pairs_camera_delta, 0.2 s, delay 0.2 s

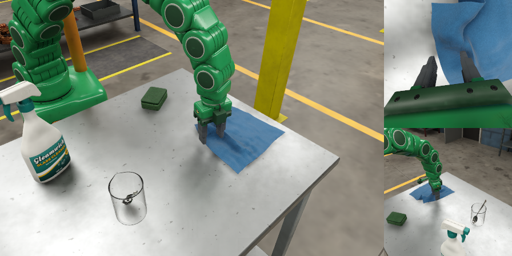R 57 22 889, 0 75 66, 89 -31 34, 48. Camera 618, 1 -76 -64

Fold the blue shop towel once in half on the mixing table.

position x=+0 y=+14 z=+10 rotation rx=-0.1 ry=+0.0 rz=-0.1
